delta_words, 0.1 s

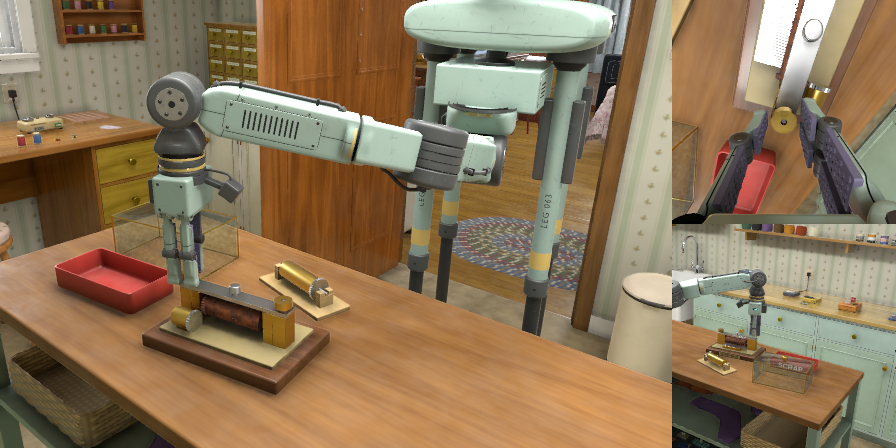R -208 383 796, 0 100 0, -21 0 -98, 33. Base. Camera 1331, 1 36 93, 100 -2 0

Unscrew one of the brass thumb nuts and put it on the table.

R cw 28
